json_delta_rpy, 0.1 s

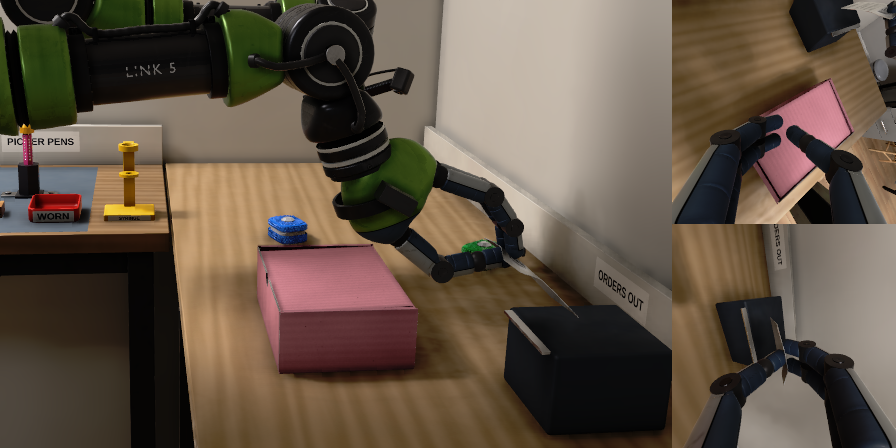R 581 -193 151, 88 -2 -47, 47 -1 88, 0, tips 0 -5 144, 12 6 147, -12 7 146. L 517 66 132, 16 -50 -85, -55 -76 34, 4, tips 0 11 146, 12 -10 147, -12 -10 147. Base. Camera 275 -1004 410, 19 94 -27, 98 -18 4

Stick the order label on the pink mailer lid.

{"right": {"position": {"x": -12.2, "y": 19.1, "z": -2.2}, "rotation": {"roll": -0.1, "pitch": 0.6, "yaw": 0.0}}, "left": {"position": {"x": 0.3, "y": -0.2, "z": -0.2}}}
